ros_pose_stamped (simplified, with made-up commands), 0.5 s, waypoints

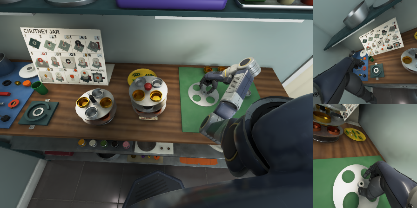R 445 -466 48, -6 16 -98, 93 36 0, 19, tips 15 23 125, 15 71 126, 7 43 74, -10 40 66, -21 39 60. L 485 367 394, 0 0 -100, -100 0 0, 96, tips 15 12 123, 21 -106 124, 4 -106 125, -13 -107 122, -28 -104 102. Base. Head -22 57. Camera 98 -26 655, 50 -21 -84, -38 -92 0
right_pose: {position: {x: 0.4453, y: -0.4656, z: 0.0478}, orientation: {x: -0.563, y: -0.822, z: -0.048, w: 0.072}}
right_gripper: {position: 0.0193}
right_thumb: {thumb_x: 0.0148, thumb_y: 0.0229, thumb_z: 0.1247}
right_index: {index_x: 0.0151, index_y: 0.0710, index_z: 0.1259}
right_middle: {middle_x: 0.0066, middle_y: 0.0434, middle_z: 0.0743}
right_ring: {ring_x: -0.0101, ring_y: 0.0404, ring_z: 0.0661}
right_little: {little_x: -0.0212, little_y: 0.0392, little_z: 0.0596}
left_pose: {position: {x: 0.4849, y: 0.3665, z: 0.3938}, orientation: {x: 0.707, y: -0.707, z: 0.000, w: 0.001}}
left_gripper: {position: 0.0960}
left_thumb: {thumb_x: 0.0151, thumb_y: 0.0120, thumb_z: 0.1231}
left_index: {index_x: 0.0211, index_y: -0.1057, index_z: 0.1242}
left_middle: {middle_x: 0.0040, middle_y: -0.1062, middle_z: 0.1253}
left_ring: {ring_x: -0.0125, ring_y: -0.1069, ring_z: 0.1215}
left_little: {little_x: -0.0281, little_y: -0.1044, little_z: 0.1022}
base: {forward: 0.0000, left: 0.0000, turn_left: 0.000}
head: {pan: -0.392, tilt: 0.996}

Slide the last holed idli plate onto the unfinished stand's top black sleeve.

right_pose: {position: {x: 0.4457, y: -0.4670, z: 0.0269}, orientation: {x: -0.563, y: -0.822, z: -0.048, w: 0.072}}
right_gripper: {position: 0.0073}
right_thumb: {thumb_x: 0.0149, thumb_y: 0.0311, thumb_z: 0.1248}
right_index: {index_x: 0.0151, index_y: 0.0611, index_z: 0.1260}
right_middle: {middle_x: 0.0065, middle_y: 0.0435, middle_z: 0.0744}
right_ring: {ring_x: -0.0101, ring_y: 0.0401, ring_z: 0.0654}
right_little: {little_x: -0.0217, little_y: 0.0391, little_z: 0.0590}
left_pose: {position: {x: 0.4849, y: 0.3663, z: 0.3938}, orientation: {x: 0.707, y: -0.707, z: 0.000, w: 0.002}}
base: {forward: 0.0000, left: 0.0001, turn_left: 0.000}
